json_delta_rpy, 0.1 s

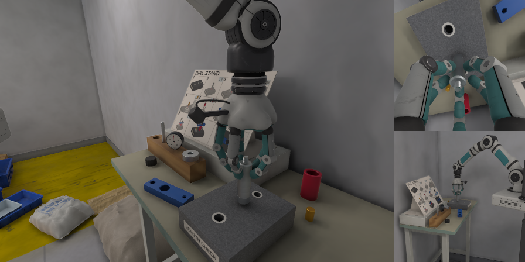R 659 -39 141, 0 0 -100, 79 61 0, 32, tips 0 -24 146, 23 -7 146, 14 20 147, -14 20 146, -23 -7 147. Camera 470 -358 342, 26 91 -32, 96 -29 -2

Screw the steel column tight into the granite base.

{"arm": {"rotation": {"roll": -0.1, "pitch": -0.1, "yaw": 11.1}}}
